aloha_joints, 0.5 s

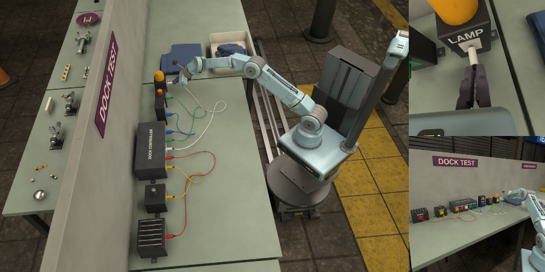R joints 72 57 13 53 24 32 118, 442 -718 53, 63 -49 -61, -62 -79 -1, 5. Torso joints 388. Base. Camera 1162 559 1297, -37 -52 -77, -78 62 -5
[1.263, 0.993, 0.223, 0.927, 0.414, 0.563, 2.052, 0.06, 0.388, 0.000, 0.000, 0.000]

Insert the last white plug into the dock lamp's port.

[1.221, 1.041, 0.182, 0.826, 0.395, 0.602, 2.090, 0.00, 0.388, 0.000, 0.000, 0.000]
